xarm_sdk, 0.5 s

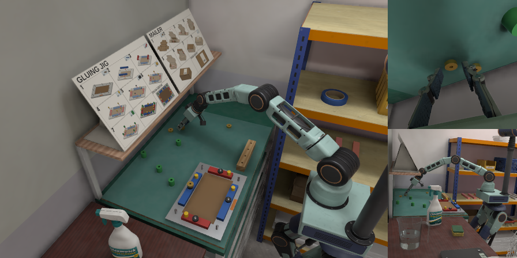R 789 -293 50, 55 -13 -83, 23 97 0, 46. Base. Camera 186 829 1010, 34 -71 -62, -91 -41 -3
arm.set_servo_cartesian([789.3, -292.8, 49.6, -179.8, 34.2, 166.6])
arm.set_gripper_position(285)
base.move(0.0, 0.0, 0.0)

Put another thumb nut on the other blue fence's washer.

arm.set_servo_cartesian([792.3, -293.7, 40.6, -179.7, 34.4, 166.6])
arm.set_gripper_position(289)
base.move(-0.1, 0.2, 0.0)
